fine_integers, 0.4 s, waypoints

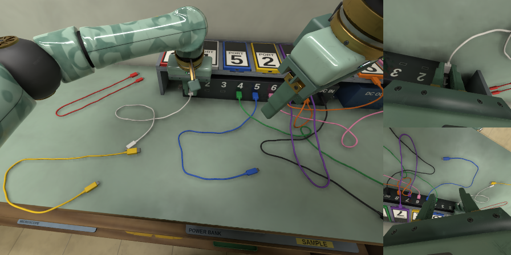R 423 -120 1032, 22 15 -96, -56 83 0, 55. L 635 52 866, 24 0 -97, 1 100 0, 15. Base. Head 6 52. Camera 203 7 1228, 62 6 -78, 10 -100 0
42304,-12006,103207,-8504,27513,1135,5533,63459,5171,86619,88,28968,27,1480,0,0,0,979,9001

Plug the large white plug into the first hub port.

42327,-11991,103198,-8505,27516,1134,5533,63413,5147,86558,95,28939,9,2580,0,4,2,1008,9012
